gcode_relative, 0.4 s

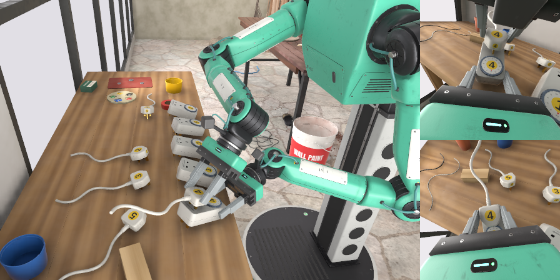R 545 283 98, 60 33 -73, 49 -87 0, 49. L 497 257 27, 85 47 -23, 48 -88 1, 59. Base. Camera 633 829 572, -17 -84 -52, -98 17 5

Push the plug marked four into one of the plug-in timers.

T1 G91 G1 X5.6 Y2.9 Z-20.3 A0.0 B0.0 C0.0 S39.9
T2 G91 G1 X-0.3 Y-0.3 Z0.3 A0.0 B0.0 C0.0 S51.0
